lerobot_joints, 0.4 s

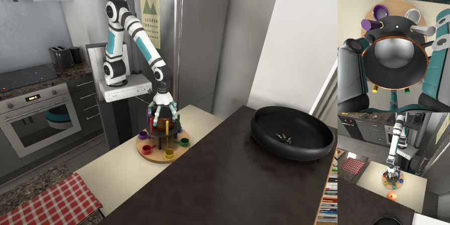R joints -19 13 121 0 46 -39, 474 145 219, 0 0 -100, 52 86 0, 136, tips 0 -76 147, 112 -36 130, 46 62 147, -44 60 147, -110 -36 130. Torso joints 723. Base. Camera 1253 -240 809, -73 40 -55, 47 88 0
{"j1.pos": -19.4, "j2.pos": 13.3, "j3.pos": 120.8, "j4.pos": -0.4, "j5.pos": 45.6, "j6.pos": -39.3, "grip.pos": 86, "thumb_x.pos": 0.0, "thumb_y.pos": -75.6, "thumb_z.pos": 146.9, "index_x.pos": 111.6, "index_y.pos": -36.0, "index_z.pos": 129.5, "middle_x.pos": 45.7, "middle_y.pos": 62.3, "middle_z.pos": 146.8, "ring_x.pos": -43.7, "ring_y.pos": 60.4, "ring_z.pos": 146.9, "little_x.pos": -109.8, "little_y.pos": -36.0, "little_z.pos": 130.5, "t1.pos": 723.1, "forward.pos": 0.0, "left.pos": 0.0, "turn_left.pos": 0.0}

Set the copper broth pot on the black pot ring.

{"j1.pos": -19.5, "j2.pos": 13.2, "j3.pos": 121.0, "j4.pos": -0.5, "j5.pos": 45.5, "j6.pos": -39.1, "grip.pos": 95, "thumb_x.pos": 0.0, "thumb_y.pos": -83.7, "thumb_z.pos": 146.3, "index_x.pos": 112.5, "index_y.pos": -36.0, "index_z.pos": 129.5, "middle_x.pos": 50.0, "middle_y.pos": 68.5, "middle_z.pos": 146.6, "ring_x.pos": -49.0, "ring_y.pos": 68.1, "ring_z.pos": 146.7, "little_x.pos": -111.2, "little_y.pos": -35.8, "little_z.pos": 129.8, "t1.pos": 722.9, "forward.pos": -0.2, "left.pos": -0.1, "turn_left.pos": 0.0}
